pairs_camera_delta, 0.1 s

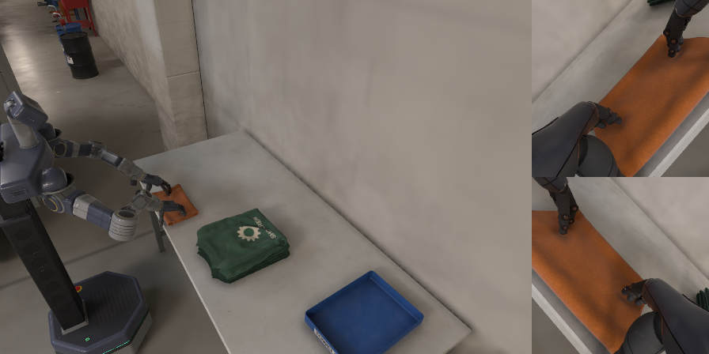R -470 205 1782, 3 80 60, 69 -45 56, 96, tips 15 -12 123, 21 109 123, 4 107 125, -13 106 121, -28 104 102. L -578 98 1928, 4 80 60, -96 20 -20, 96, tips 15 12 123, 21 -97 127, 4 -107 125, -13 -107 122, -28 -104 103. Base. Camera 1231, -1 -81 -59

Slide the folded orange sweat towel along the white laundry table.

R: position x=-2 y=+6 z=+2 rotation rx=+3.7 ry=+2.2 rz=-3.1 grip=-1 thumb thumb_x=-1 thumb_y=+1 thumb_z=+0 index index_x=+0 index_y=-3 index_z=+1 middle middle_x=+1 middle_y=+0 middle_z=+0 little little_x=+0 little_y=+0 little_z=+0 | L: position x=-2 y=+6 z=+2 rotation rx=+1.5 ry=+3.0 rz=-4.1 thumb thumb_x=+0 thumb_y=+0 thumb_z=+0 index index_x=+0 index_y=-1 index_z=-1 middle middle_x=+0 middle_y=+1 middle_z=+0 ring ring_x=+0 ring_y=+0 ring_z=+0 little little_x=+0 little_y=-2 little_z=+0 | base forward=+0 left=+0 turn_left=+0.0
